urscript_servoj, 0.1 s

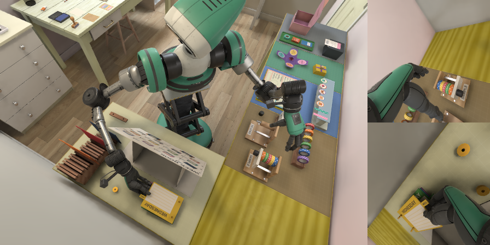R joints -18 62 24 111 78 -54 136, 509 -393 854, 76 61 -24, -2 -34 -94, 0, tips 15 42 124, 19 55 125, 3 51 125, -12 49 121, -28 49 109. L joints 64 29 -19 112 36 -115 29, 540 203 1055, 0 0 -100, -100 0 0, 96, tips 15 12 123, 21 -106 124, 4 -106 125, -13 -107 122, -28 -104 102. Torso joints 204. Base. Camera 673 -336 1739, -44 23 -87, 39 92 5
servoj([-0.3088, 1.0801, 0.4127, 1.9363, 1.3700, -0.9382, 2.3753]) # right
rq_move(255) # right
set_thumb([0.015, 0.042, 0.124]) # right
set_index([0.019, 0.055, 0.125]) # right
set_middle([0.003, 0.051, 0.125]) # right
set_ring([-0.012, 0.049, 0.121]) # right
set_little([-0.028, 0.049, 0.109]) # right
servoj([1.1197, 0.5028, -0.3319, 1.9486, 0.6281, -2.0153, 0.5114]) # left
rq_move(0) # left
set_thumb([0.015, 0.012, 0.123]) # left
set_index([0.021, -0.106, 0.124]) # left
set_middle([0.004, -0.106, 0.125]) # left
set_ring([-0.013, -0.107, 0.122]) # left
set_little([-0.028, -0.104, 0.102]) # left
set_torso([0.204])
set_base([0.000, 0.000, 0.0000])

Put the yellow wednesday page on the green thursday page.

servoj([-0.3007, 1.1071, 0.4028, 1.9388, 1.3594, -0.9574, 2.4047]) # right
set_thumb([0.016, 0.041, 0.124]) # right
set_index([0.021, 0.056, 0.125]) # right
set_middle([0.005, 0.052, 0.125]) # right
set_ring([-0.012, 0.050, 0.121]) # right
set_little([-0.028, 0.051, 0.109]) # right
